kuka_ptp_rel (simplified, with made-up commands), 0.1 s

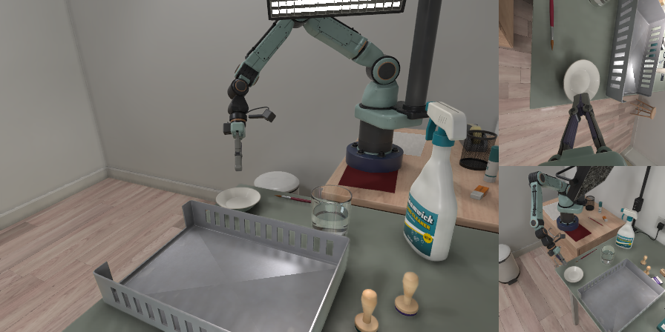R joints 20 51 22 94 -20 28 23, 463 96 89, 19 56 -81, 26 77 59, 0. Camera 632 846 412, -23 -89 -39, -96 27 -5

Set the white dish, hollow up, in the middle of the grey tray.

PTP_REL {A1 0.42, A2 0.43, A3 -0.42, A4 0.40, A5 -0.27, A6 -0.45, A7 -0.81}
GRIP(15.0)
